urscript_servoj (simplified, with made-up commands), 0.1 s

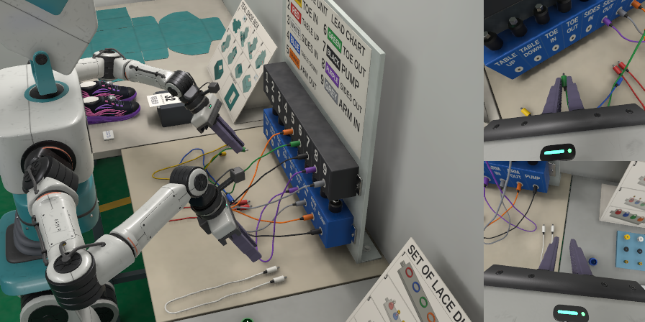R joints 128 88 -120 128 -104 73 -138, 450 -378 1022, 50 -1 -87, -2 -100 0, 26. L joints 59 50 -66 111 51 -61 32, 568 150 933, 57 -30 -76, -47 -88 0, 12. Torso joints 382. Base. Camera 144 -1413 2047, 22 78 -58, 96 -28 -2
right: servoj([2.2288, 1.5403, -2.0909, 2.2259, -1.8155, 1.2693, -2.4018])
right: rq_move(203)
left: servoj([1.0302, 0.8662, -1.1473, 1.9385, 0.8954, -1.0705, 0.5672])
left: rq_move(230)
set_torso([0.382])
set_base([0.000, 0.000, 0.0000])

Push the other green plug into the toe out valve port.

right: servoj([2.2273, 1.5379, -2.0917, 2.2230, -1.8151, 1.2666, -2.4016])
left: servoj([1.0767, 0.6929, -1.1567, 2.0310, 0.7126, -1.3738, 0.9193])
left: rq_move(254)
